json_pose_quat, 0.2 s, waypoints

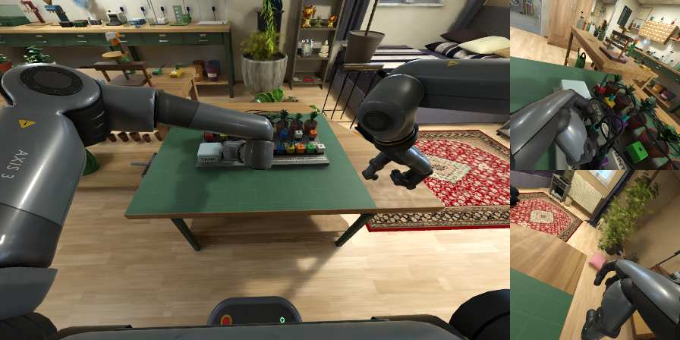R 391 -339 137, -1 0 -100, -20 -98 0, 28, tips 17 16 108, 27 77 109, 6 44 75, -13 40 67. L 631 42 64, 80 -22 -55, -13 -97 18, 0, tips 12 -35 107, 25 -54 110, 6 -45 63, -14 -43 56. Base. Head -1 47. Camera 129 -2 472, 68 -2 -74, -3 -100 0
{"right": {"position": [0.391, -0.339, 0.137], "rotation": [0.000, -0.995, 0.101, 0.005], "gripper": 0.028, "thumb": [0.017, 0.016, 0.108], "index": [0.027, 0.077, 0.109], "middle": [0.006, 0.044, 0.075], "ring": [-0.013, 0.040, 0.067]}, "left": {"position": [0.631, 0.042, 0.064], "rotation": [0.113, 0.881, -0.017, 0.459], "gripper": 0.000, "thumb": [0.012, -0.035, 0.107], "index": [0.025, -0.054, 0.110], "middle": [0.006, -0.045, 0.063], "ring": [-0.014, -0.043, 0.056]}, "base": [0.000, 0.000, 0.000], "head": [-0.026, 0.828]}

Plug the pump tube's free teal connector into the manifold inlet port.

{"right": {"position": [0.391, -0.338, 0.138], "rotation": [0.000, -0.994, 0.109, 0.005], "gripper": 0.027, "index": [0.026, 0.077, 0.108]}, "left": {"position": [0.631, 0.042, 0.062], "rotation": [0.112, 0.881, -0.023, 0.459], "gripper": 0.007, "thumb": [0.018, -0.030, 0.107], "index": [0.026, -0.063, 0.109], "middle": [0.006, -0.045, 0.073], "ring": [-0.013, -0.040, 0.065]}, "base": [-0.001, 0.000, -0.001]}
